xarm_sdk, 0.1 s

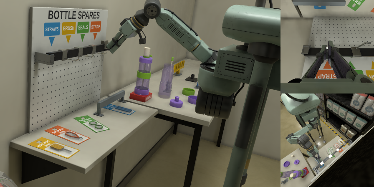R 738 -184 292, 65 4 -76, -7 100 -1, 3. Base. Camera 43 972 508, 40 -87 -29, -88 -45 13
arm.set_servo_cartesian([737.9, -184.0, 292.1, -179.6, 40.4, -175.7])
arm.set_gripper_position(24)
base.move(0.0, 0.0, 0.0)

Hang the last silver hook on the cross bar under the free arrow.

arm.set_servo_cartesian([737.9, -184.0, 279.1, -179.6, 40.9, -175.7])
arm.set_gripper_position(0)
base.move(0.1, 0.0, 0.0)
